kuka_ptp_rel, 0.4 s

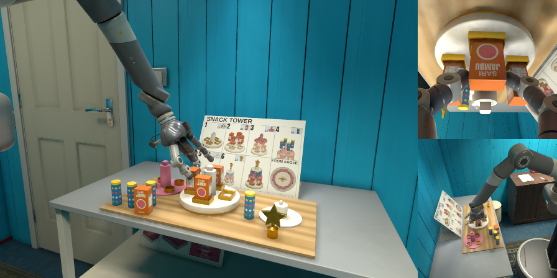R joints -28 58 -14 88 -41 43 16, 681 61 117, 18 -45 -87, 95 31 3, 42, tips 0 -34 176, 30 101 173, 0 31 178, -30 101 173. Torso joints 857. Camera 38 -522 393, 77 61 -19, 62 -78 1

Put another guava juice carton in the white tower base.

PTP_REL {A1 0.54, A2 -2.86, A3 0.58, A4 0.90, A5 1.00, A6 2.53, A7 -1.28}
GRIP(53.7)
SET_thumb({thumb_x 0.0, thumb_y -7.0, thumb_z 0.2})
SET_index({index_x 0.0, index_y 5.2, index_z -3.5})
SET_middle({middle_x 0.0, middle_y 8.1, middle_z 0.4})
SET_ring({ring_x 0.0, ring_y 6.0, ring_z -3.5})
